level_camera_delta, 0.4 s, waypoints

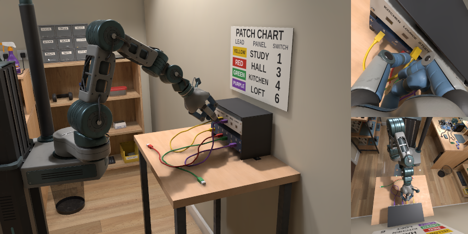R 141 395 1215, 63 74 21, 31 0 -95, 2, tips 0 -10 158, -15 0 129, 0 11 158, 23 0 97. Base. Camera 1372, -1 30 95, 100 4 0

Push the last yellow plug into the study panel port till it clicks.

R501500500500500500498t500491497i497500497m500496496r501500502 B500500500
